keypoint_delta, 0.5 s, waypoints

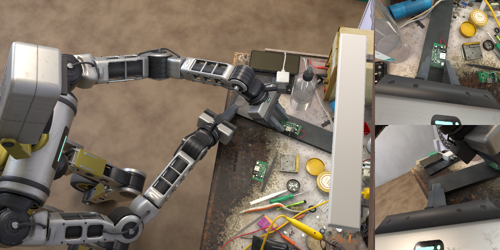R 50 1314 704, 58 30 76, 80 0 -60, 0. L 194 1307 649, 59 74 -31, -46 0 -89, 32. Camera 1342, -7 89 44, 100 7 0

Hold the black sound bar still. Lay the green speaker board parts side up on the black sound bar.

R501503500499502499499502499 L500506502503500505498500497
